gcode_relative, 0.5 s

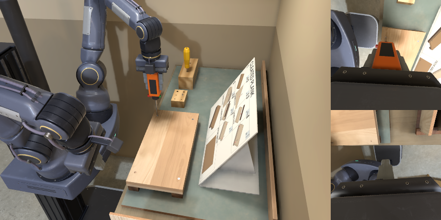R 318 -291 260, 0 31 -95, 0 -95 -31, 0. L 339 153 209, 0 0 -100, 100 3 0, 42. Base. Camera 618 -713 798, -21 76 -61, 97 23 -6

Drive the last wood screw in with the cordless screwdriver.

T1 G91 G1 X0.3 Y0.0 Z-0.1 A0.0 B0.0 C0.0 S1.2
T2 G91 G1 X20.6 Y46.9 Z36.1 A0.0 B0.0 C0.0 S31.9
